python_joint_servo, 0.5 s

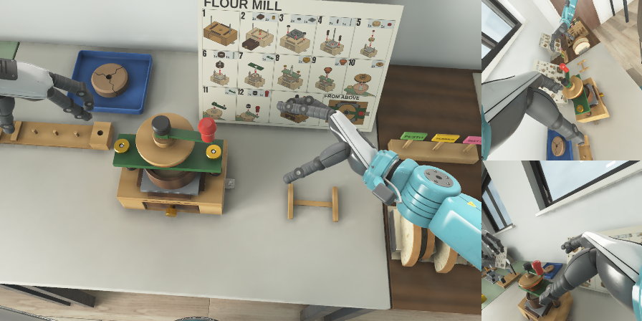R joints 97 79 -115 118 18 15 123, 438 -189 305, -1 91 -41, 97 11 22, 96, tips 15 -12 123, 24 106 124, 7 107 125. L joints 102 59 -82 110 111 -67 -18, 428 180 351, 1 0 -100, -34 94 -1, 96, tips 15 12 123, 24 -101 126, 6 -106 126. Torso joints 408. Base. Camera 119 -123 918, 42 1 -91, 6 -100 2
right.servo_j([1.701, 1.381, -2.005, 2.061, 0.320, 0.266, 2.145])
right.gripper.move(0.096)
right.move_thumb(0.015, -0.012, 0.123)
right.move_index(0.024, 0.106, 0.124)
right.move_middle(0.007, 0.107, 0.125)
left.servo_j([1.785, 1.022, -1.437, 1.923, 1.933, -1.166, -0.322])
left.gripper.move(0.096)
left.move_thumb(0.015, 0.012, 0.123)
left.move_index(0.024, -0.101, 0.126)
left.move_middle(0.006, -0.106, 0.126)
torso.move(0.408)
base.move(0.000, 0.000, 0.000)

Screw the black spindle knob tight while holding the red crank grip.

finish()
